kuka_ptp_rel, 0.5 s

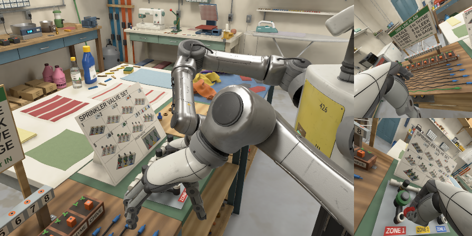R joints 94 35 -93 107 -111 99 -40, 529 -79 953, 0 -1 -100, 66 -75 1, 2, tips 16 38 134, 17 63 135, 7 49 67, -11 47 60. L joints 56 86 -32 133 75 -84 62, 560 336 1178, 0 0 -100, -100 0 0, 104, tips 9 10 133, 25 -112 135, 7 -113 135, -11 -113 131. Torso joints 735. Base. Camera 560 716 1567, -4 -89 -46, -100 4 1

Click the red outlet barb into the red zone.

R: PTP_REL {A1 -1.32, A2 -1.23, A3 -0.83, A4 -0.82, A5 -1.39, A6 -0.55, A7 0.76}
R: GRIP(0.0)
L: PTP_REL {A1 -0.14, A2 0.13, A3 0.07, A4 -0.03, A5 0.04, A6 0.16, A7 -0.08}
